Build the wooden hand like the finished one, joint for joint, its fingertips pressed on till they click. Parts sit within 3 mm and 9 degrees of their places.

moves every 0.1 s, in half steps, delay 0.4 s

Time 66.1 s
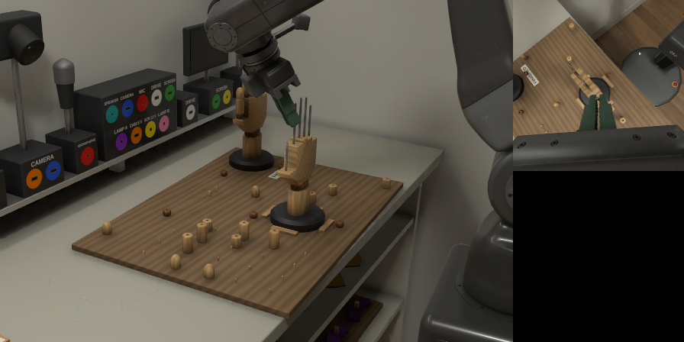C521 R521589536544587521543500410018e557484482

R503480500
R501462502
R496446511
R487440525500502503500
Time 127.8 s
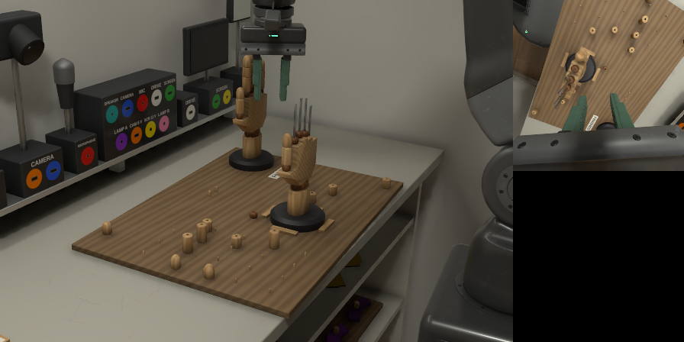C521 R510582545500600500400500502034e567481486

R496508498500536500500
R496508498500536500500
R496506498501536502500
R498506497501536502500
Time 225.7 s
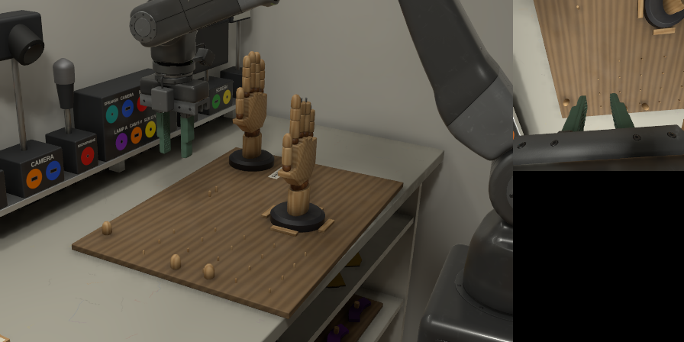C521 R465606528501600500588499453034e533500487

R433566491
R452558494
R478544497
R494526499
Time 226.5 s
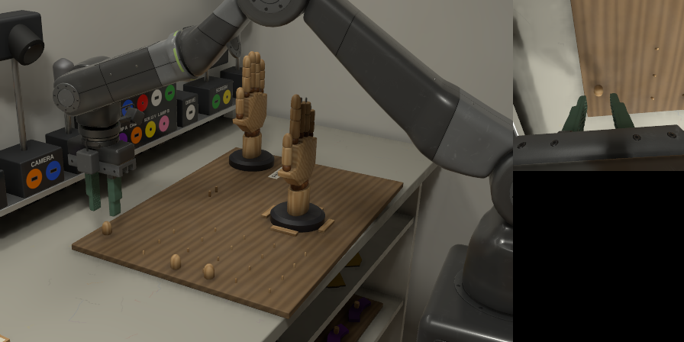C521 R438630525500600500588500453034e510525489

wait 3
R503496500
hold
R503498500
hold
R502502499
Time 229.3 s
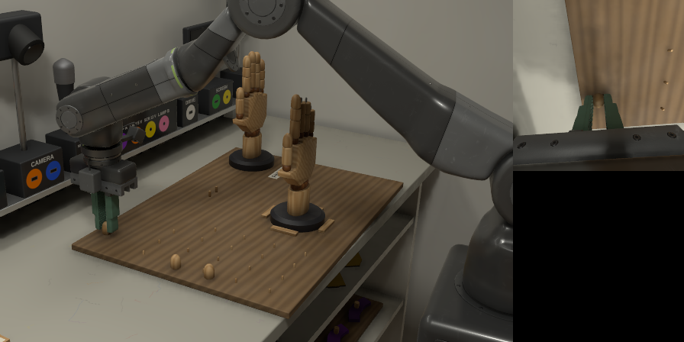C521 R439637525500600500588500453016e509528489

R578432513
R581434514
R582434515
R582436515
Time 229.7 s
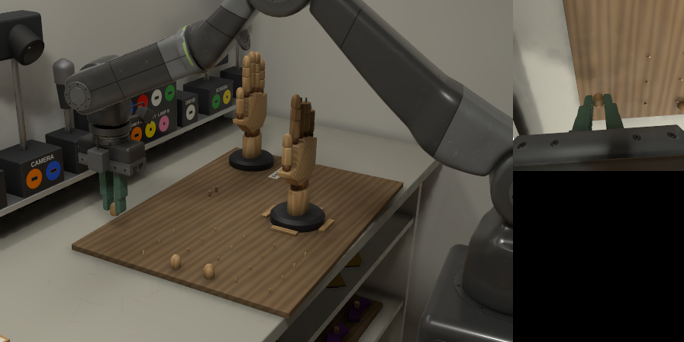C521 R446624526500600500588500453016e518515489

R582436515
R582436513
R582436515
R582436515
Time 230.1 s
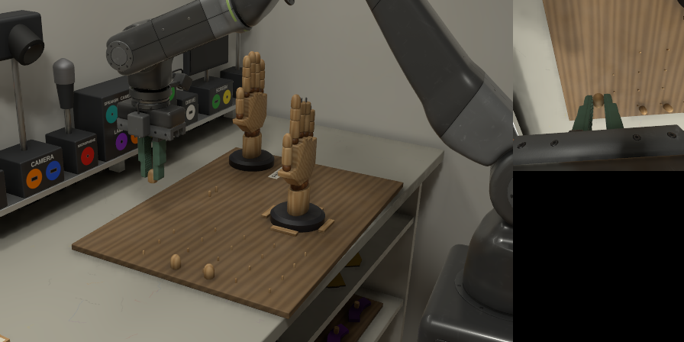C521 R464610530500600500588500453016e533500489

R582436515
R581436514
R582436513
R584436514
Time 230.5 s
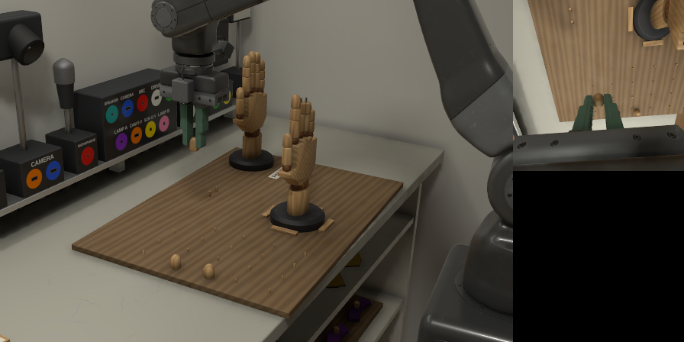C521 R482596533500600500588500453016e550489487

R582436515
R581438514
R578442513
R568460511
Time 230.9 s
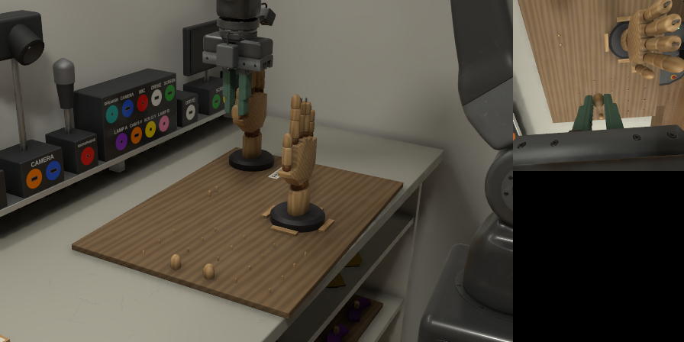C521 R500582537500600500588500453016e566481483

R554480509
R532502506
R514518502
R504516499
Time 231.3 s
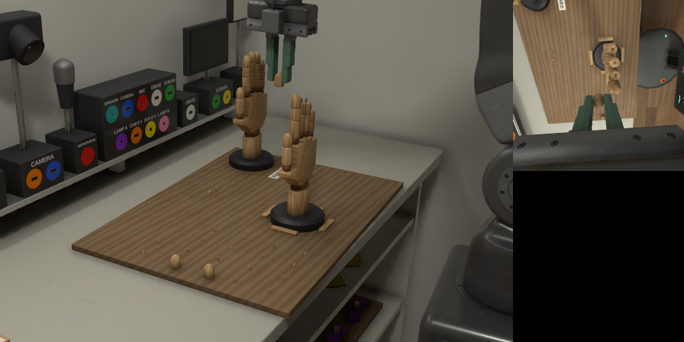C521 R518569540500600500588500453016e580477478

hold
hold
hold
hold
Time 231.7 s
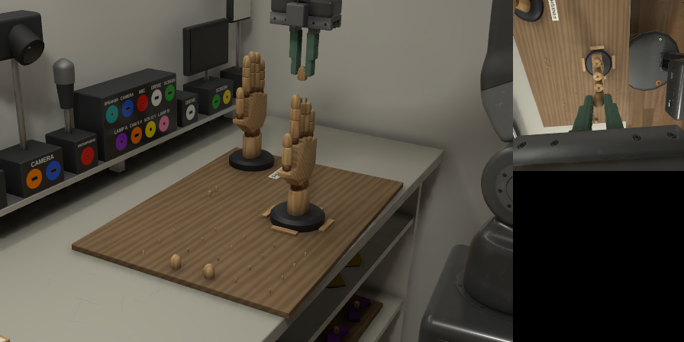C521 R524570541500600500588500453016e582476478

hold
R500500497
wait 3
R500514500
R500526500
R502528499
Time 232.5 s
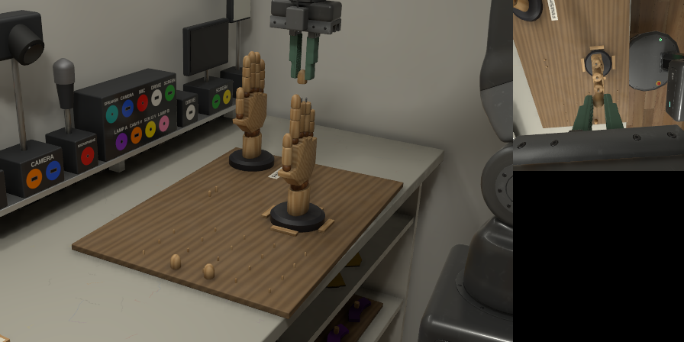C521 R524570541500600500588500453016e582476478

R502524499
R500522497
R500520497
R502520499
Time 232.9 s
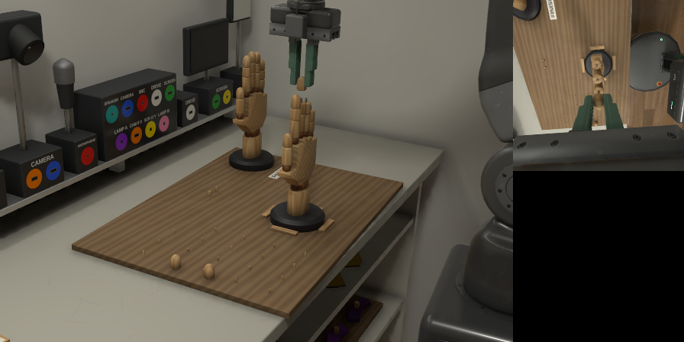C521 R524575541500600500588500453016e580477479

R502522499
R502516499
hold
hold
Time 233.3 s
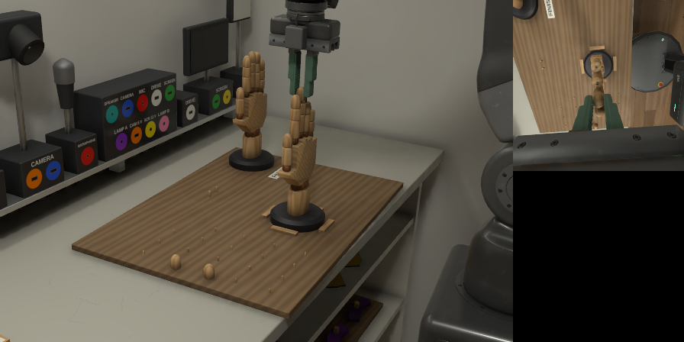C521 R524579541500600500588500453016e579477480

R500506500
R500500500
R500494497
R500492497
R502492499
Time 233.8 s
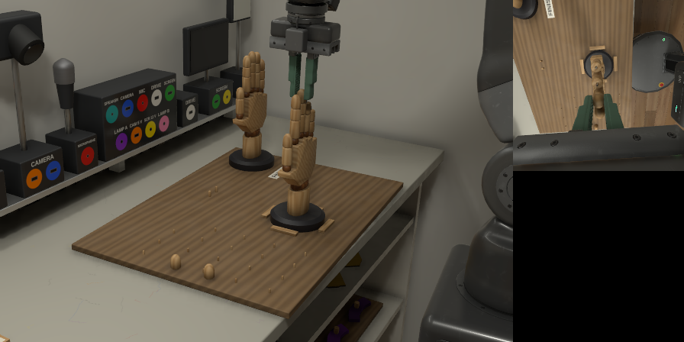C521 R524579541500600500588500453016e579477480

hold
hold
hold
R500500500
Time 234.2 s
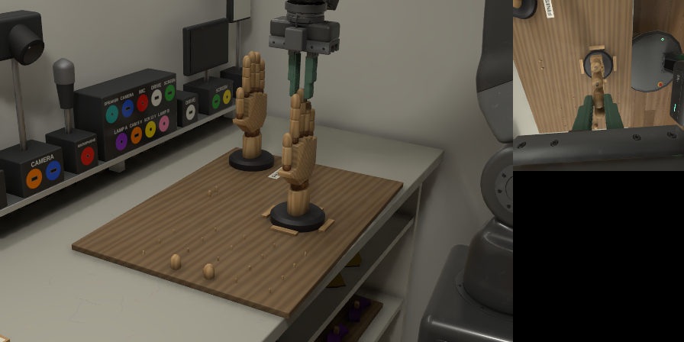C521 R523578541500600500588500453016e579477480

R502504499
R502504499
hold
hold
R500498497500500500518
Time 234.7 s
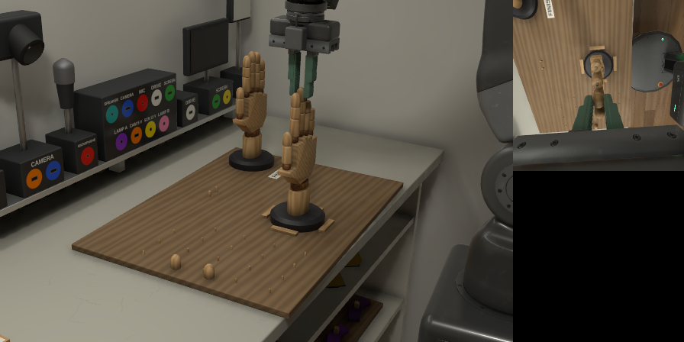C521 R523579541500600500588500453016e579477480

hold
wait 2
R502500499
hold
R502490499
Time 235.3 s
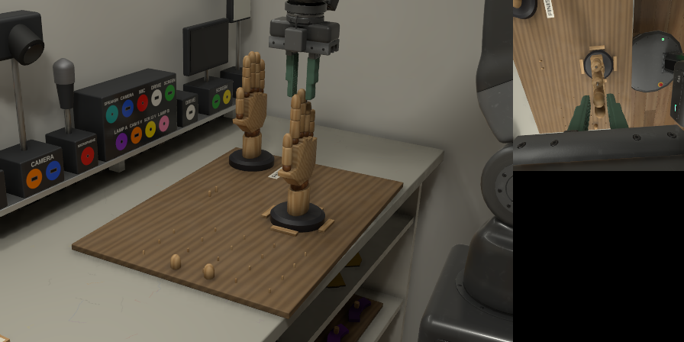C521 R523579541500600500588500453034e579477480

R502474499
R495462494
R486458485
R472476473500496500500
R458506461500490500500
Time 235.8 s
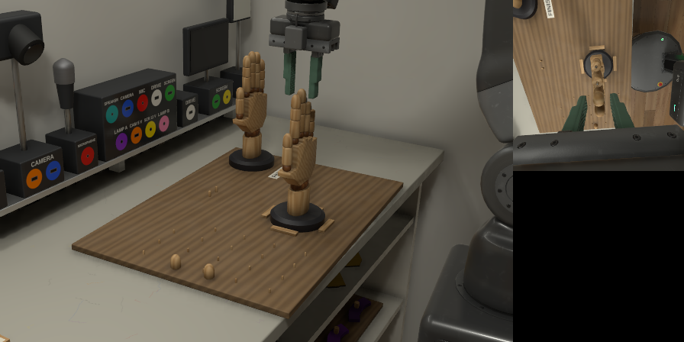C521 R523576541500600500588500453034e580477479

R446534453500486500500
R441554449500484500500
R443564448500482500500
R444566450498482501500
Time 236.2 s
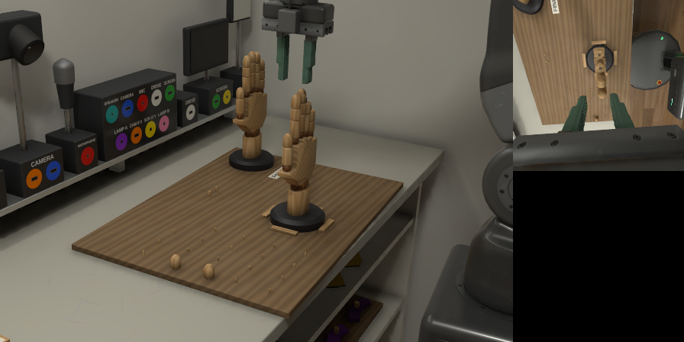C521 R517572536500600500590500456034e579477477

R444566450498482501500
R444566450501482502500
R444566450501482502500
R446566448498484501500
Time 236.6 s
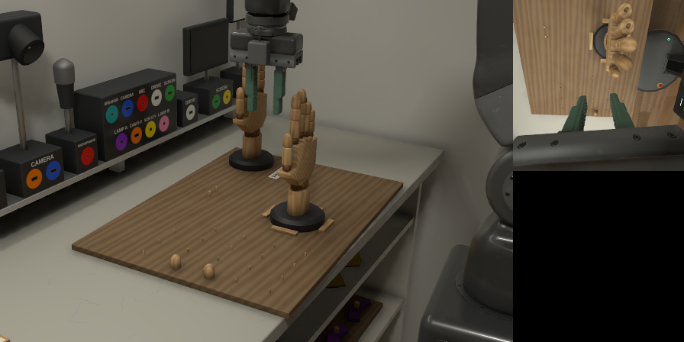C521 R504585524501600500595499469034e569479478

R444566450498484501500
R444566450500482503500
R445566451501482502500
R447566450500482500500
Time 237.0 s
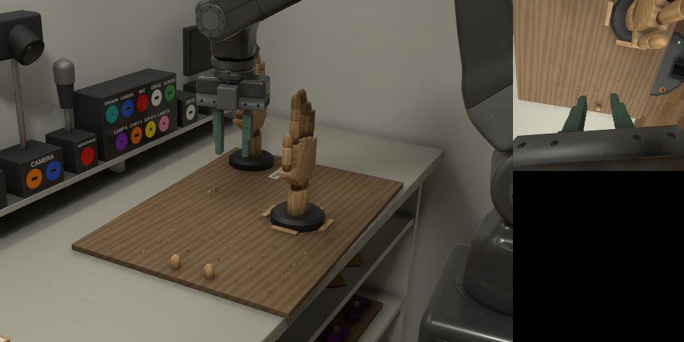C521 R492601513501600500598499482034e555484478

R450568455498484501500
R462568463498486501500
R475558477501490502500
R489544488501494502500
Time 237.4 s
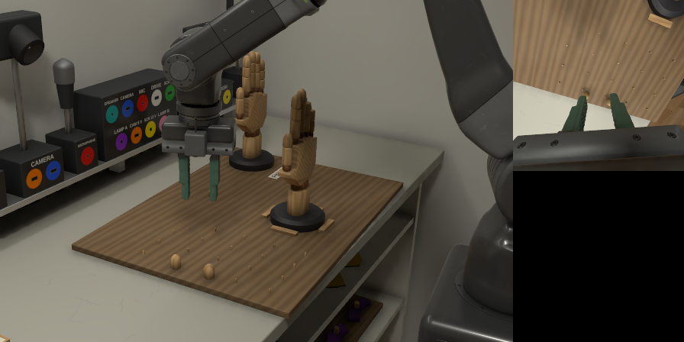C521 R479616502501600500600499496034e540493475

R498526497498498501500
hold
hold
hold
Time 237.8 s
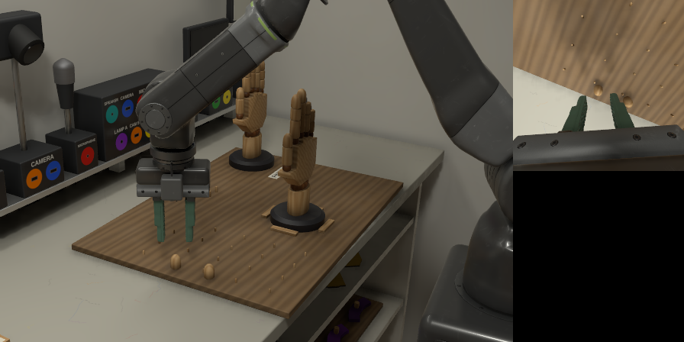C521 R472629496500600501600500504034e529501473

hold
hold
R503498500
hold
hold
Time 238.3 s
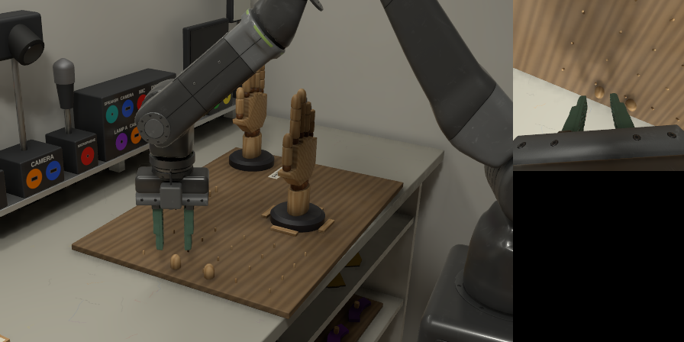C521 R472630496500600500600500504034e528501473

R503516500
R504532502
R503534500
R503526500
R504514499
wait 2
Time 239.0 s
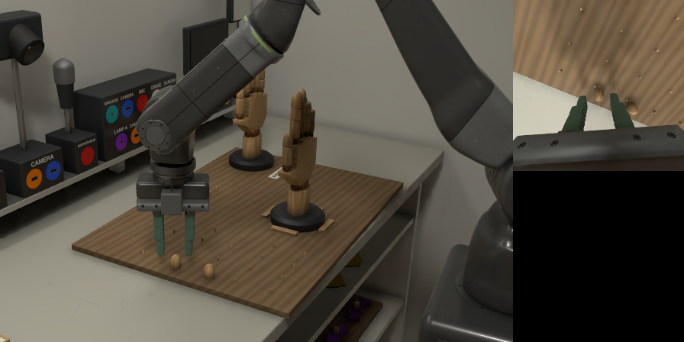C521 R472635497500600500600500504034e525504474

hold
R500498500500500500466
hold
hold
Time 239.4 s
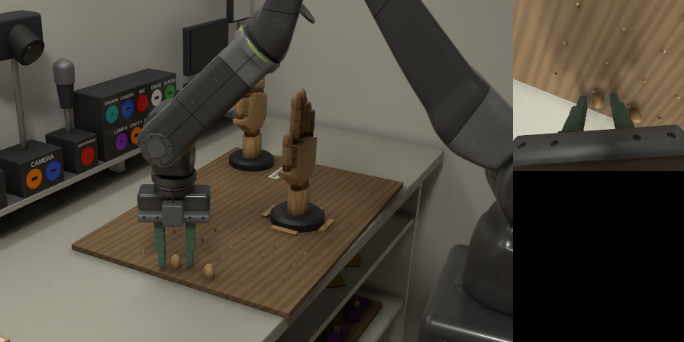C521 R473638496500600500600500504034e524505474

hold
hold
hold
R503490500
R503474500
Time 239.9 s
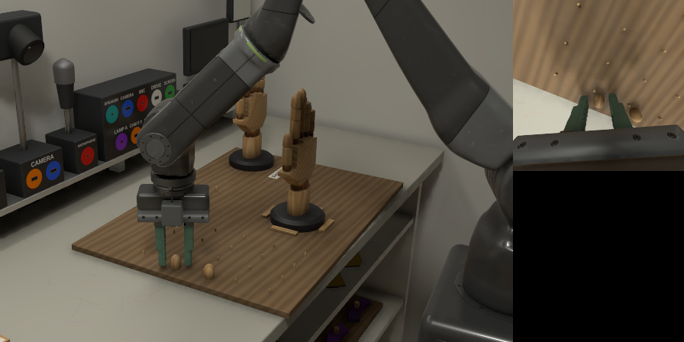C521 R473638496500600500600500504017e524505474

R509452506500502500500
R519432515500506500500
R532422529500512500500
R542422539500514500500
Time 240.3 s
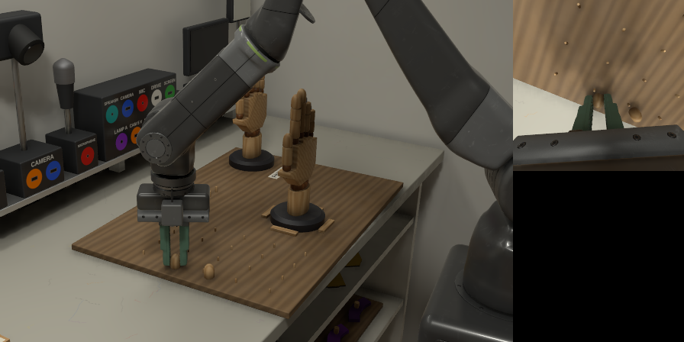C521 R473636496500600500600500504016e525504474

R548424544500514500500
R554426547500516500500
R556428550500516500500
R556430550502516499500
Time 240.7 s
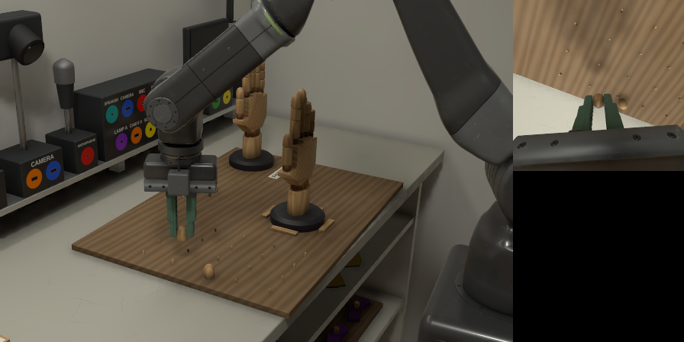C521 R477621501500600500600500497016e538494476

R555432549502516499500
R555432549500514500500
R556430550500514500500
R555430549502516499500
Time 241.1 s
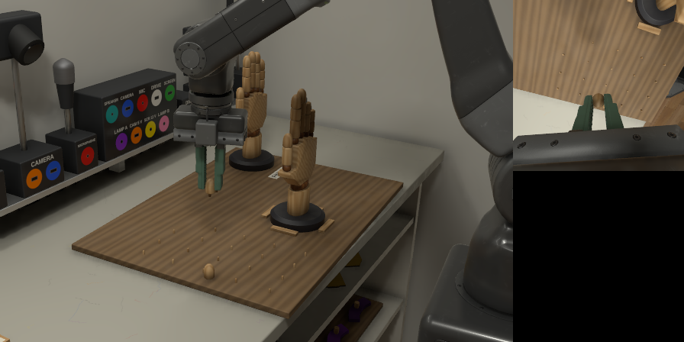C521 R489605512499600500599501485016e553485478

R556430548500516497500
R556430548499516498500
R555430549500516500500
R555432549502516499500
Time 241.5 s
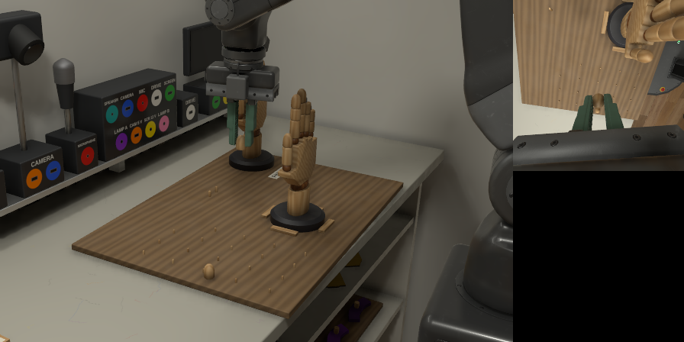C521 R501590523499600500597501474016e567480479

R555438549502514499500
R555450549500514500500
R550474542500510500500
R537504532502506499500
